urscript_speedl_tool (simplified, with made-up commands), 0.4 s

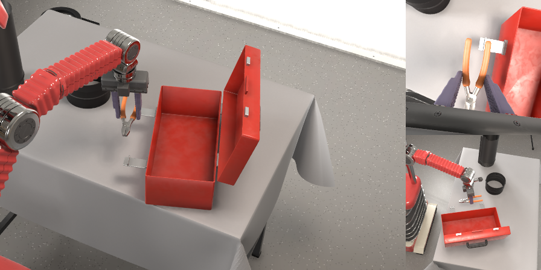R -134 1374 1515, 4 99 11, 100 -4 -6, 50. Camera 2416, 5 69 72, 100 -7 0

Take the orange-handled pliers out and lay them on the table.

speedl(in_tool([-0.001, -0.173, 0.159, 0.09, -0.08, -0.35]), a=5)
rq_move(180)
